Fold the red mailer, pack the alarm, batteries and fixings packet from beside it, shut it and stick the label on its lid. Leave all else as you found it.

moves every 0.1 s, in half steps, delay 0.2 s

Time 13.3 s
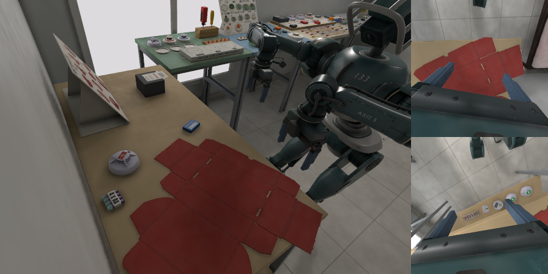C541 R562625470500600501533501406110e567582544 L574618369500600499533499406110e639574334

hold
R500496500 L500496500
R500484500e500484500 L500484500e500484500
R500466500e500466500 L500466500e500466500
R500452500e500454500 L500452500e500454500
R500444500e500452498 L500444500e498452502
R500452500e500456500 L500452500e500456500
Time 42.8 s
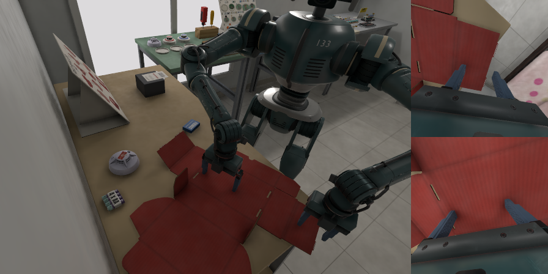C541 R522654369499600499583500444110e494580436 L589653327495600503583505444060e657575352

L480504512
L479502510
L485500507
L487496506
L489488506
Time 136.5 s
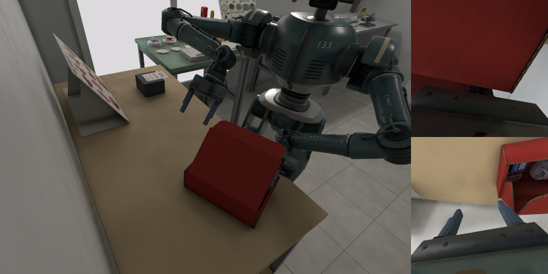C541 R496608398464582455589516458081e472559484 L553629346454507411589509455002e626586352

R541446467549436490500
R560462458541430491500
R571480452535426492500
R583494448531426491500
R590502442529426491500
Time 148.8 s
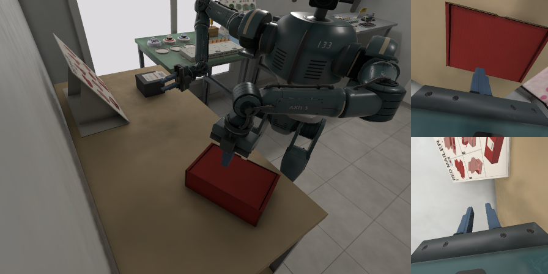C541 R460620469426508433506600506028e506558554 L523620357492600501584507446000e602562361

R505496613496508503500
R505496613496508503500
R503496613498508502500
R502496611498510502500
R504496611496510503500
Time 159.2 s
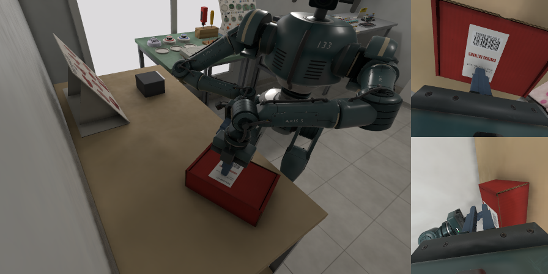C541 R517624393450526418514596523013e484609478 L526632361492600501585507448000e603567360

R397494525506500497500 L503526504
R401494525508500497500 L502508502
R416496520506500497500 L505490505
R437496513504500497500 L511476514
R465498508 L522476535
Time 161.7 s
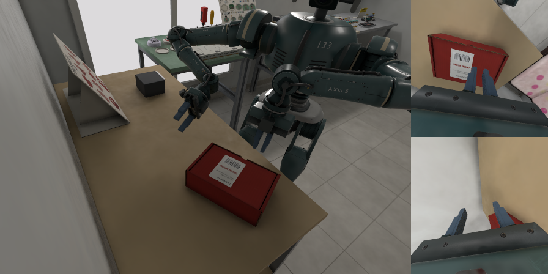C541 R484622401451534419518594529066e475585509 L552612367492599492585503447023e629551352

L553472479496498499534
L528486487498500498500
L510494496
L502500500
L500500500
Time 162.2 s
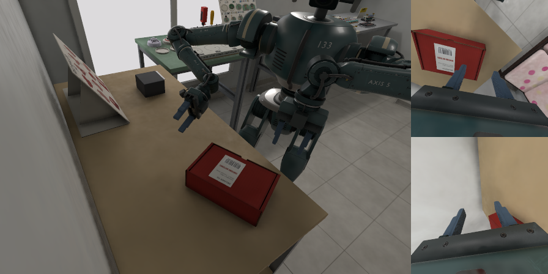C541 R484622401451534420518594529066e475585509 L565605363492599488585501448063e641549351

hold
hold
hold
hold
hold
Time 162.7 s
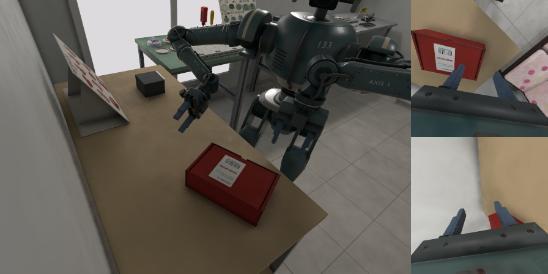C541 R484622401451534420518594529066e475585509 L565605363492599488585500448066e641549351

hold
hold
hold
hold
hold
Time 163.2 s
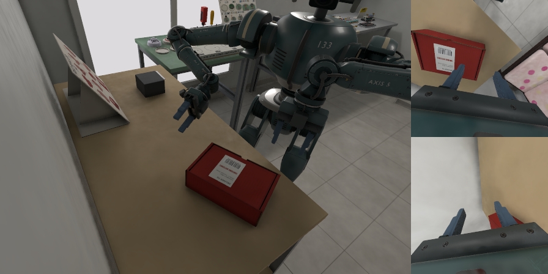C541 R484622401451534420518594529066e475585509 L565605363492599488585500448066e641549351

done
